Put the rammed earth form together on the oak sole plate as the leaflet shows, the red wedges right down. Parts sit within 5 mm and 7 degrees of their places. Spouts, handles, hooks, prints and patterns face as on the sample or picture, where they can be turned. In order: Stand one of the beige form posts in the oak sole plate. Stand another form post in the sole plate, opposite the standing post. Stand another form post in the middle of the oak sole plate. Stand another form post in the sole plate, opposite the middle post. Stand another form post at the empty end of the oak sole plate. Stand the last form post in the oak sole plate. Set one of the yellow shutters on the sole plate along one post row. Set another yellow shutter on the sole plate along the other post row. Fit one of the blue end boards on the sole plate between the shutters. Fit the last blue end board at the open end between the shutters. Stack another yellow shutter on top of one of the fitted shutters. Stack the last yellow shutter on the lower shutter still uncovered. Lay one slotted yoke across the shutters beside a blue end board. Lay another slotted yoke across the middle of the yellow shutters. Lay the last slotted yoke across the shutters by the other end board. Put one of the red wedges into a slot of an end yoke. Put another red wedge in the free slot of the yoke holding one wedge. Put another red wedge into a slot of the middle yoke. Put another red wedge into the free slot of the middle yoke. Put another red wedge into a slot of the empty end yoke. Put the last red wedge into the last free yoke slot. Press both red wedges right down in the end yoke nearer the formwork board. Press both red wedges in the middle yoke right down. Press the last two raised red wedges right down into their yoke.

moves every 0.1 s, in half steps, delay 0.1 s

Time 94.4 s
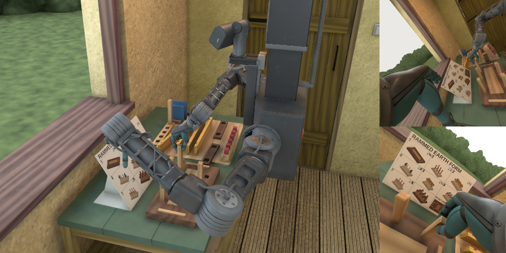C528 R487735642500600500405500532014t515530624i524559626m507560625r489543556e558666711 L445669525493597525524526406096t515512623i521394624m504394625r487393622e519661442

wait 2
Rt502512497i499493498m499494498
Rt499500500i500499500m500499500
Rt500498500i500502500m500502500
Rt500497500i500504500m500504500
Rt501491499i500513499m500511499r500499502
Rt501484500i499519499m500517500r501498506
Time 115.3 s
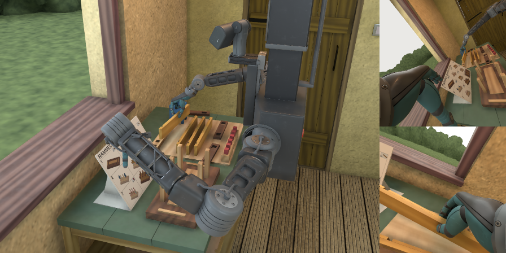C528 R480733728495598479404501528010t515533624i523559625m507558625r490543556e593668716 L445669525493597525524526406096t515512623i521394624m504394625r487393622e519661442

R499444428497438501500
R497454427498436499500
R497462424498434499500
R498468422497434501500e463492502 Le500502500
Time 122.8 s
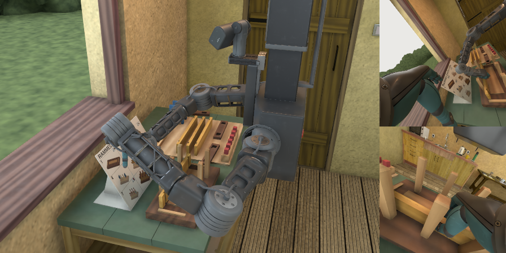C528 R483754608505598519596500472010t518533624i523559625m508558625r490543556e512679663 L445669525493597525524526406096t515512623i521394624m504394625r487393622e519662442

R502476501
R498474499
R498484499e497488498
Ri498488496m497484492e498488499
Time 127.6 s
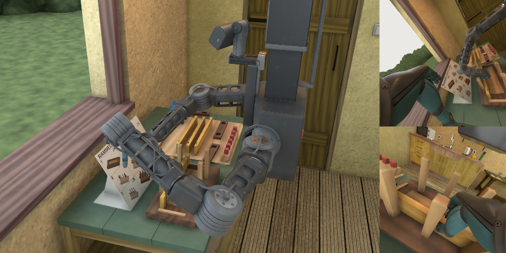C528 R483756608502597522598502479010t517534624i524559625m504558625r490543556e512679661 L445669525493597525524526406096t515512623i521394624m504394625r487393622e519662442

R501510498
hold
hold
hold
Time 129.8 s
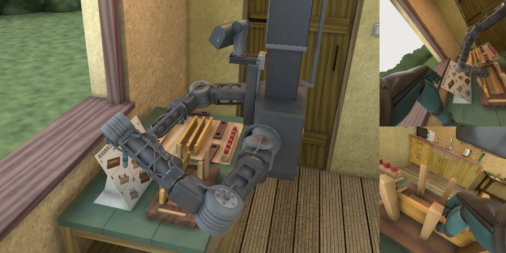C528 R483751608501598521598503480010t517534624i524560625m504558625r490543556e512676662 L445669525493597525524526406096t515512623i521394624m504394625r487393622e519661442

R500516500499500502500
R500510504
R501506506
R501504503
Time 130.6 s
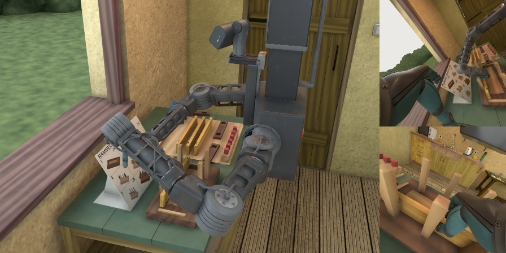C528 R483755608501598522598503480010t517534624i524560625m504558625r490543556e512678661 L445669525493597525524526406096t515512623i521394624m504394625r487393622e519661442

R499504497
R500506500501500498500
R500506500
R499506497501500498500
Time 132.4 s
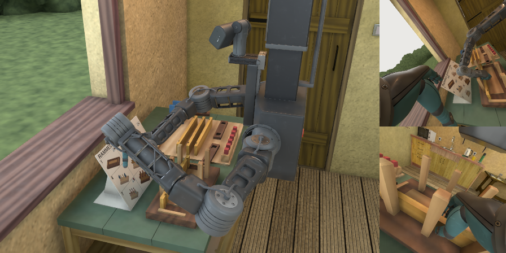C528 R483757608503597523598501480025t516527625i524567625m505566625r490542559e511680659 L445669525493597525524526406096t515512623i521394624m504394625r487393622e519661442

R499486497r500499505e495488497
R499462497t500501500i499500500e497474505
R498438496r500499502e498466511
R497422498e496460509
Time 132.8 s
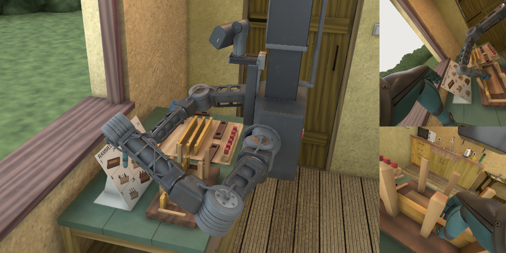C528 R483752607503597523598501480025t515526625i524567625m506567625r490541565e511676660 L445669525493597525524526406096t515512623i521394624m504394625r487393622e519661442

R499408497e498452511
R501396498
R500398500
R499410502
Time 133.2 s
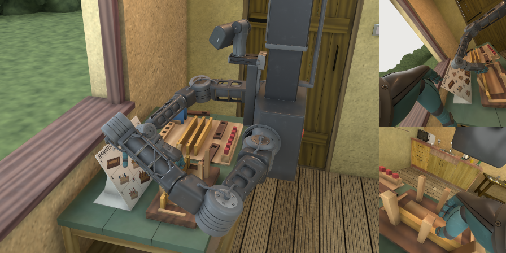C528 R482729607503597523598502480025t515527625i523567625m506567625r490540566e511666663 L445669525493597525524526406096t515512623i521394624m504394625r487393622e519661442

R502430516501502498500e508464517
R505456544501506498500e517474537
R508480576501518498500e529486562
R509496596501538498500e544498583
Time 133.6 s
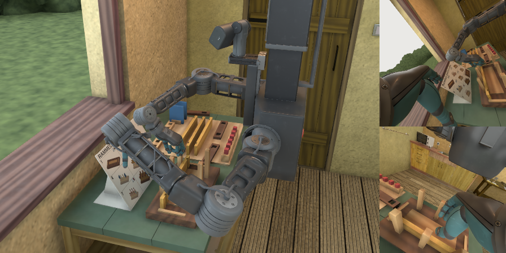C528 R483719613504597523597501477025t515527625i523567625m506567625r490540566e515660671 L445669525493597525524526406096t515512623i521394624m504394625r487393622e519662442

R510502602503552499500e557498592
R509506596503560499500e564504589
R507508588502564501500e567506581
R508510586502564501500e569504573
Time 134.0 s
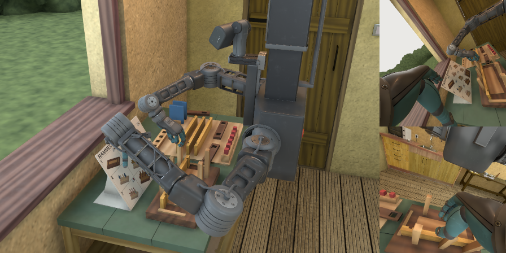C528 R485720635514597520578502437025t515527625i523567625m506567625r490540566e528661690 L445669525493596525524526407096t515512623i521394624m504394625r487393622e519661442

R507510588503564499500e575502568
R509510589503566499500e579502563
R507510588502566501500
R508514586502564501500
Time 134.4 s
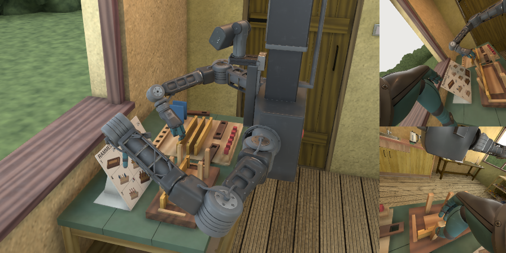C528 R487722652521597514545503411025t515527625i523567625m506567625r490540566e544661703 L445669525493596525524526407096t515512623i521394624m504394625r487393622e519662442

R510514588503564502500
R510514588503564502500
R510514588503564502500e582502532
R510516588503564502500e581500526
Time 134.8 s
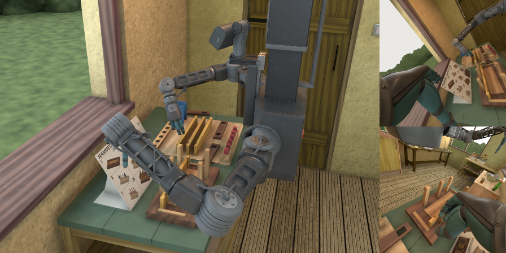C528 R489725670525597505499505400025t515527625i523567625m506567625r490540566e561663712 L445669525493597525524526406096t515512623i521394624m504394625r487393622e519662442

R510516588502564504500e581504522
R510518588502566504500e580506516
R511520586503566502500
R511520586505564503500
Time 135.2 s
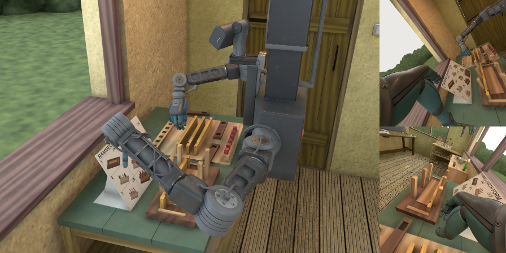C528 R491728688523597495452507412025t515527625i523567625m506567625r490540566e578664716 L445669525493597525524526406096t515512623i521394624m504394625r487393622e519662442

R512522584504564505500
R512522584504564505500
R512524584504564505500
R512526584504564505500
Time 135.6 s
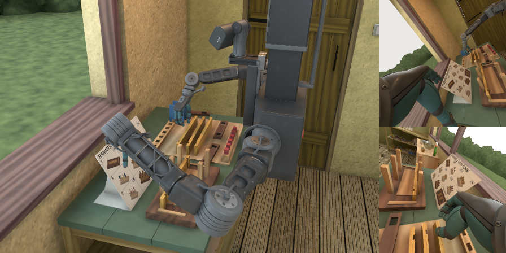C528 R492733705516598488417507444025t515527625i523567625m506567625r490540566e591666716 L445669525493597525524526406096t515512623i521394624m504394625r487393622e519662442

R513528582504564505500
R513530580504564505500
R512534581506564506500
R512542581505562508500
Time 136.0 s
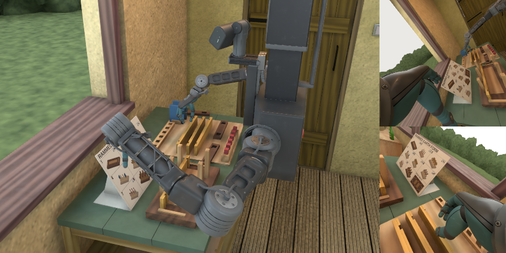C528 R495740725505599486400504495025t515527625i523567625m506567625r490540566e600667715 L445669525493597525524526406096t515512623i521394624m504394625r487393622e519662442

R511548579503554507500
R511554571502540504500
R507550552503524502500
R504542531
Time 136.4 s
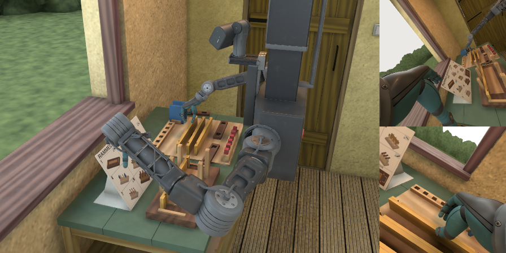C528 R496750739498599486403501524025t515527625i523567625m506567625r490540566e600668715 L445669525493597525524526406096t515512623i521394624m504394625r487393622e519662442

R500528514500504500500
hold
hold
hold
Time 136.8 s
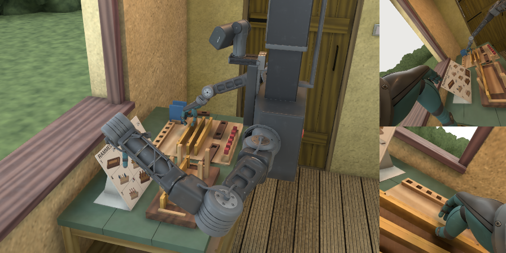C528 R496755741497599487404501527025t515527625i523567625m506567625r490540566e599669716 L445669525493597525524526406096t515512623i521394624m504394625r487393622e519662442

hold
hold
R501518498
R501534498502498501500
R499538497
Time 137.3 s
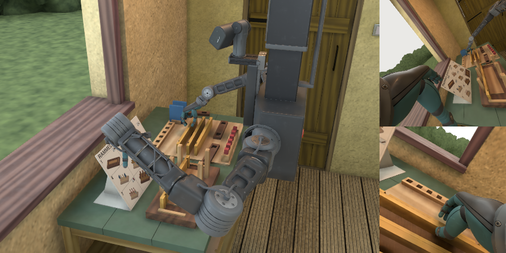C528 R496758741497599487403500526025t515527625i523567625m506567625r490540566e597670716 L445669525493597525524526406096t515512623i521394624m504394625r487393622e519662442

R500530500
R500518500
hold
R500500500
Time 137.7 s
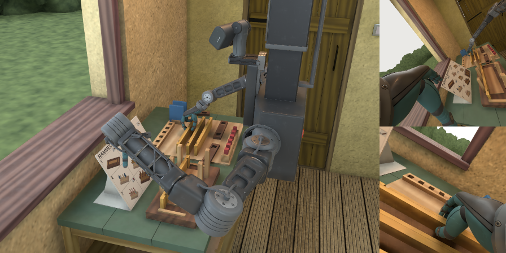C528 R496762741497599487403500526025t515527625i523567625m506567625r490540566e596670716 L445669525493597525524526406096t515512623i521394624m504394625r487393622e519662442

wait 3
Rt500505500i500495500m500495500
hold
Rt500505500i500495500m500495500
Rt500505500i500495500m500495500
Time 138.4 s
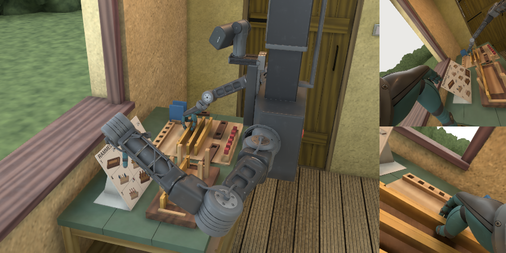C528 R496762741497599487403500526015t515532625i523562625m506562625r490540566e596670716 L445669525493597525524526406096t515512623i521394624m504394625r487393622e519662442

Rt500505500i500495500m500495500
Rt500505498i500498499m500498499
Rt501516494i499493497m500494496r500501498
Rt503526489i498488495m500489494r500500497
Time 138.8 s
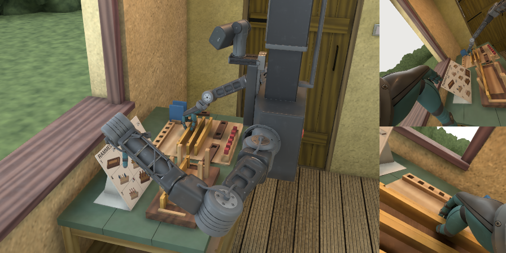C528 R496762741497599487403500526012t515534624i524560625m506560625r490540565e596670716 L445669525493597525524526406096t515512623i521394624m504394625r487393622e519662442

Rt503528488i498486495m499487494r500500497
Rt503528488i497485495m499486494r500500497
Ri497485494r500500497
Rr500500497
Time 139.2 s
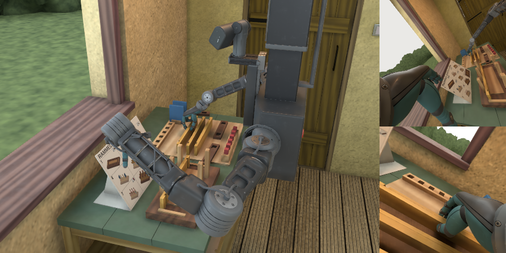C528 R496762741497599487403500526010t515535624i523560625m506560625r490540561e596670716 L445669525493597525524526406096t515512623i521394624m504394625r487393622e519662442

R499492502497500501500r500501497
R499480502491500503500
R501466503488500504500r500501498
R502454504489500502500
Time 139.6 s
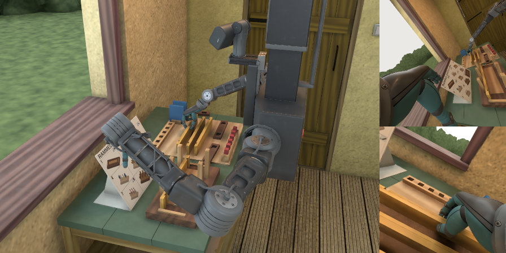C528 R496759741495598482403500526010t515534624i523559625m506559625r490541558e597670716 L445669525493597525524526406096t515512623i521394624m504394625r487393622e519662442

R498438499492500502500r500501498
R494422491494502501500
R487414475
R478410457500504500500
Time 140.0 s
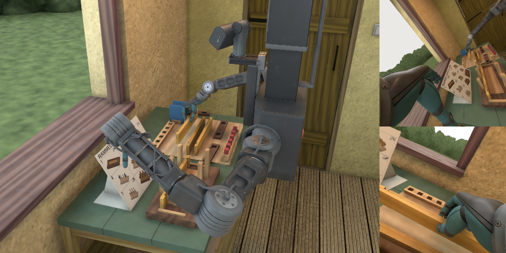C528 R495741737494598479404500527010t515534624i523559625m506559625r490542556e602668715 L445669525493597525524526406096t515512623i521394624m504394625r487393622e519662442

R469414442500506500500
R463422431500506500500
R461432425499506502500
R457438420497506501500
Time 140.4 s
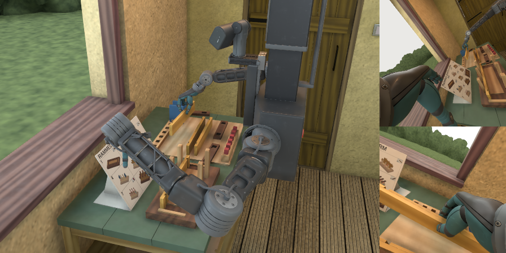C528 R488727725493598479405500531010t515534624i523559625m506559625r490542556e604666715 L445669525493597525524526406096t515512623i521394624m504394625r487393622e519662442

R454444416498506499500
R452448412500506500500
R453454410499506502500e458486506 Le500502500
R454458409497506501500e452484505
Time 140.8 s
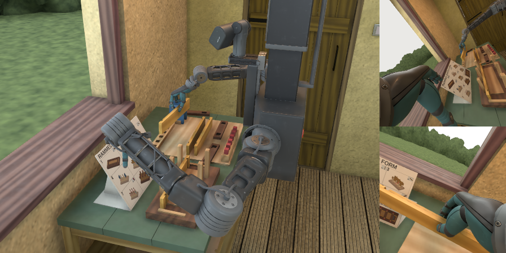C528 R479716706493598480406500535010t515534624i523559625m506559625r490542556e597665716 L445669525493597525524526406096t515512623i521394624m504394625r487393622e519662442

R452460409499506502500e444482502
R451466406500506500500e437482502
R450466404500506500500e461488498 Le503492499
R452470405498508499500e421482494
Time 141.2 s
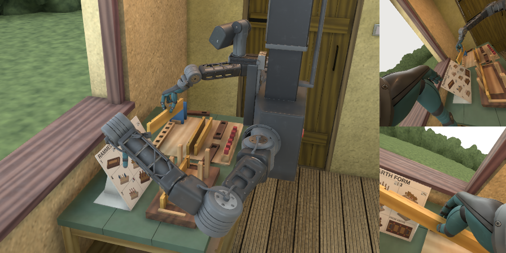C528 R469708686491598480408499539010t515534624i523559625m506559625r490542556e583661716 L445669525493597525524526406096t515512623i521394624m504394625r487393622e519662442

R450476404498508499500e412478489
R448474404500506500500e411474483
R452482409500504500500e416478479
R458488418499504502500e421484475
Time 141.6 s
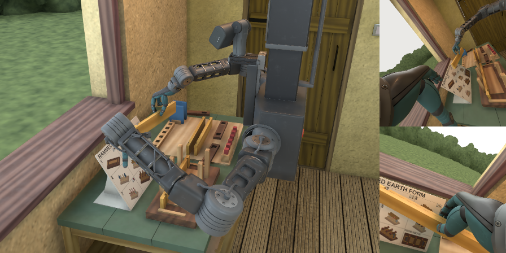C528 R459704666491598481410500544010t515534624i523559625m506559625r490542556e565657713 L445669525493597525524526406096t515512623i521394624m504394625r487393622e519661442

R467496433e439488477
R477504454
R486504477
R495502492
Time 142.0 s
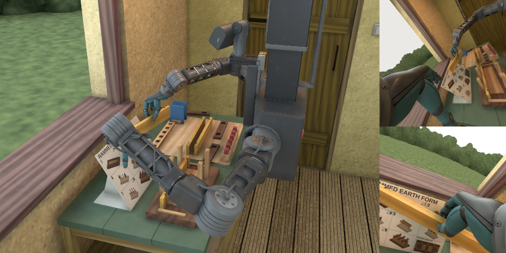C528 R454704656490598481411500545010t515534624i523559625m506559625r490542556e555655709 L445669525493597525524526406096t515512623i521394624m504394625r487393622e519662442

hold
hold
hold
B497500501
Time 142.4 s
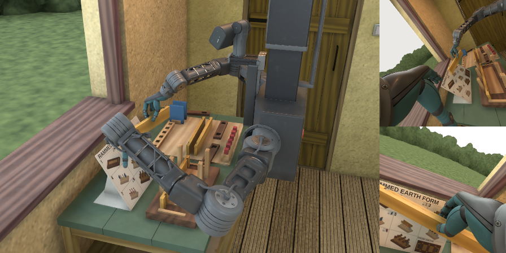C528 R454705656490598481411500545010t515534624i523559625m506559625r490542556e555655709 L445669525493597525524526406096t515512623i521394624m504394625r487393622e519661442

B488500504
B475499509
B462500514
B452501518
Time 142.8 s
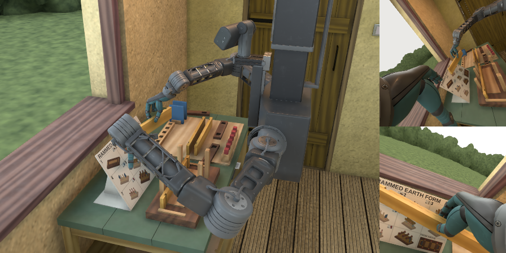C528 R461704651490598481409500543010t515534624i523559625m506559625r490542556e561655706 L455669520493597525526526407096t515512623i521394624m504394625r487393622e531661438

B444501521
B438502523
B435503524
B435504525
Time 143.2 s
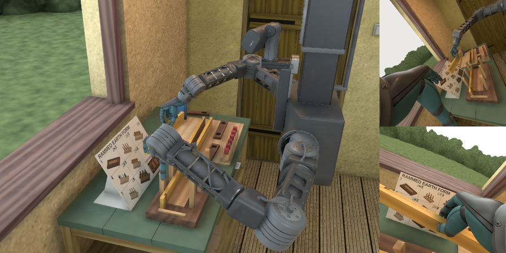C528 R483705633492598480407500536010t515534624i523559625m506559625r490542556e576655697 L487669502491597524533526409096t515512623i521394624m504394625r487393622e564661428

B438506524
B444506521
B452506518
B463505515
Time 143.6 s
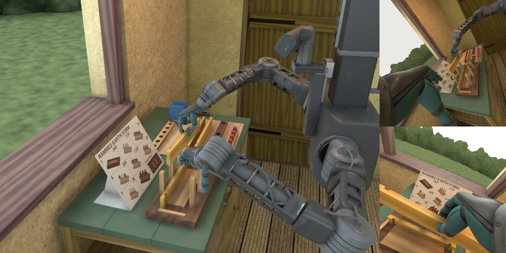C528 R500705619493598479405500530010t515534624i523559625m506559625r490542556e591655688 L511669489489597524538526411096t515512623i521394624m504394625r487393622e597661418

B474504510
B487502505
hold
hold
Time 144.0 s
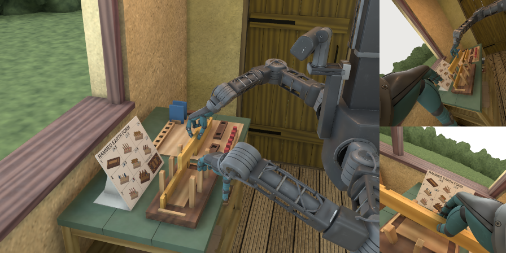C528 R506705615493598479404500528010t515534624i523559625m506559625r490542556e596655685 L520669484489597524540526412096t515512623i521394624m504394625r487393622e606661416

hold
hold
hold
hold
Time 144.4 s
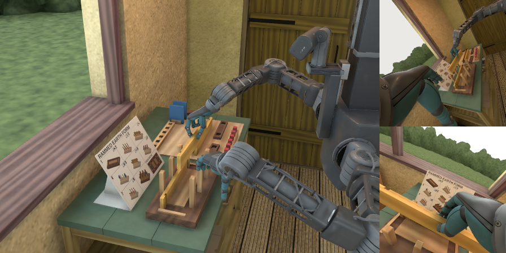C528 R505705615493598479404500529010t515534624i523559625m506559625r490542556e596655685 L519669485489597524540526412096t515512623i521394624m504394625r487393622e606661416

R500502500
R507520497
R510538495
R508542495500498500500
